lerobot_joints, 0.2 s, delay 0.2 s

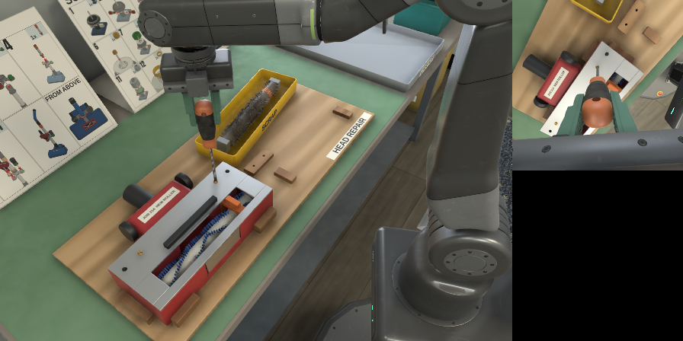R joints 5 22 76 0 82 -110, 518 -106 1120, 0 0 -100, -97 -25 0, 31. Torso joints 444. Base. Camera 306 434 1600, 15 -66 -74, -98 -19 -3
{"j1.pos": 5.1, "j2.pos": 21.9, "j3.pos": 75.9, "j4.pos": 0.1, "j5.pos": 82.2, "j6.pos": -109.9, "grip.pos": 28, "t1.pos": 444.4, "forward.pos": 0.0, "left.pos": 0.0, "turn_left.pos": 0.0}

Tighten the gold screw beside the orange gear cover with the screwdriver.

{"j1.pos": 5.0, "j2.pos": 22.1, "j3.pos": 76.6, "j4.pos": -0.1, "j5.pos": 80.9, "j6.pos": -73.6, "grip.pos": 20, "t1.pos": 444.2, "forward.pos": 0.0, "left.pos": 0.2, "turn_left.pos": 0.0}
